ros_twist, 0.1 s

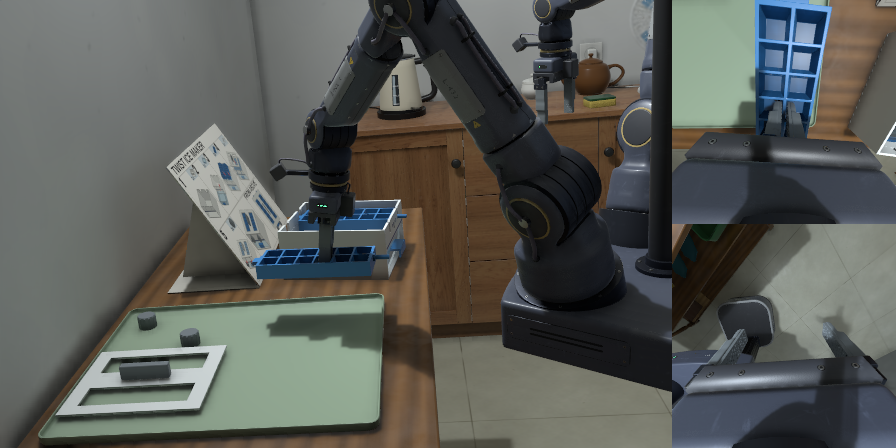R 347 -379 255, 0 0 -100, 0 -100 0, 110. L 462 252 129, 12 8 -99, 53 -85 0, 7. Base. Camera -455 1190 612, 65 -69 -31, -75 -66 -10

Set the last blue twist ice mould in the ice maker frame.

right_twist: {linear: {x: 0.000, y: 0.000, z: 0.000}, angular: {x: 0.00, y: 0.00, z: 0.00}}
right_gripper: {position: 0.110}
left_twist: {linear: {x: 0.127, y: -0.190, z: 0.043}, angular: {x: -0.01, y: -0.01, z: -0.08}}
left_gripper: {position: 0.000}
cmd_vel: {linear: {x: 0.000, y: 0.000}, angular: {z: 0.00}}
